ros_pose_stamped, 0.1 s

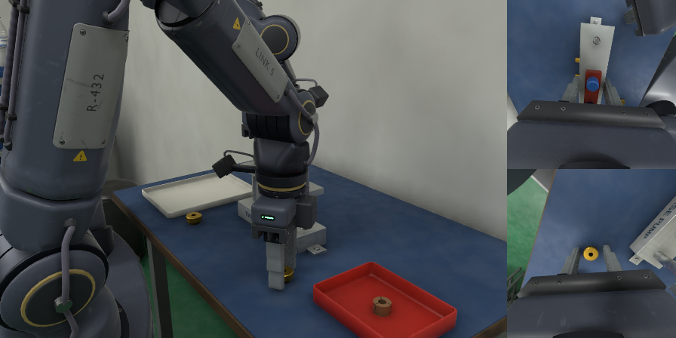R 357 -142 15, 0 1 -100, 66 75 0, 44. L 414 6 98, -1 0 -100, -98 -22 1, 43. Base. Camera 130 -674 367, 31 89 -33, 94 -34 -3
right_pose: {position: {x: 0.3566, y: -0.1423, z: 0.0148}, orientation: {x: -0.352, y: -0.936, z: -0.002, w: 0.001}}
right_gripper: {position: 0.0440}
left_pose: {position: {x: 0.4137, y: 0.0061, z: 0.0980}, orientation: {x: 0.781, y: -0.625, z: -0.001, w: 0.004}}
left_gripper: {position: 0.0433}
base: {forward: 0.0000, left: 0.0000, turn_left: 0.000}

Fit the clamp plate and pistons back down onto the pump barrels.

right_pose: {position: {x: 0.3566, y: -0.1423, z: 0.0147}, orientation: {x: -0.352, y: -0.936, z: -0.002, w: 0.000}}
right_gripper: {position: 0.0160}
left_pose: {position: {x: 0.4139, y: 0.0062, z: 0.0983}, orientation: {x: 0.781, y: -0.625, z: -0.001, w: 0.003}}
left_gripper: {position: 0.0563}
